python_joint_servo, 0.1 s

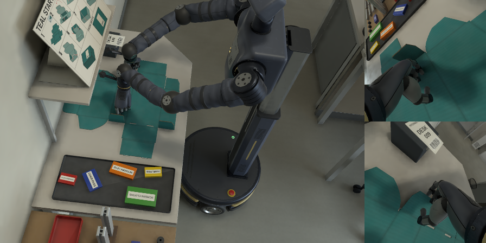R joints 59 17 -81 61 49 -91 137, 584 -148 30, 0 27 -96, 1 -96 -27, 24, tips 17 21 106, 16 76 108, 6 43 74, -10 40 66, -21 39 59. L joints 53 -2 -66 43 33 -91 134, 587 49 7, 1 -29 -96, 0 -96 29, 22, tips 17 -21 106, 16 -74 108, 6 -43 74, -10 -40 66, -22 -40 59. Torso joints 773. Base. Camera 329 1092 1531, -3 -55 -83, -99 -10 10
right.servo_j([1.026, 0.289, -1.406, 1.068, 0.850, -1.590, 2.389])
right.gripper.move(0.024)
right.move_thumb(0.017, 0.021, 0.106)
right.move_index(0.016, 0.076, 0.108)
right.move_middle(0.006, 0.043, 0.074)
right.move_ring(-0.010, 0.040, 0.066)
right.move_little(-0.021, 0.039, 0.059)
left.servo_j([0.923, -0.033, -1.159, 0.755, 0.572, -1.593, 2.332])
left.gripper.move(0.022)
left.move_thumb(0.017, -0.021, 0.106)
left.move_index(0.016, -0.074, 0.108)
left.move_middle(0.006, -0.043, 0.074)
left.move_ring(-0.010, -0.040, 0.066)
left.move_little(-0.022, -0.040, 0.059)
torso.move(0.773)
base.move(0.000, 0.000, 0.000)

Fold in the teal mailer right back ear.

right.servo_j([1.031, 0.295, -1.390, 1.084, 0.866, -1.588, 2.377])
right.gripper.move(0.020)
right.move_index(0.017, 0.068, 0.106)
right.move_little(-0.021, 0.040, 0.059)
left.servo_j([0.917, -0.034, -1.154, 0.739, 0.582, -1.574, 2.320])
left.gripper.move(0.024)
left.move_index(0.016, -0.078, 0.110)
left.move_middle(0.006, -0.043, 0.075)
left.move_ring(-0.009, -0.040, 0.066)
left.move_little(-0.021, -0.040, 0.060)
